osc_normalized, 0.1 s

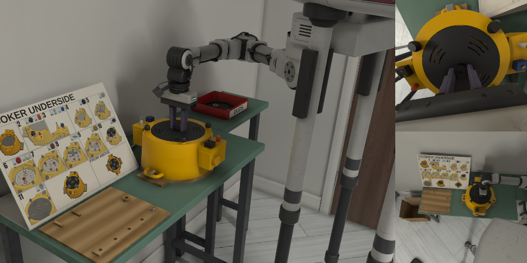R 522 248 903, -1 0 -100, 96 28 0, 29. Base. Camera -462 1044 1447, 68 -61 -41, -65 -76 4

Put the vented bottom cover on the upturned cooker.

[0.000, 0.000, 0.000, 0.002, 0.003, 0.001, 0.24, 0.000, 0.000, 0.000]
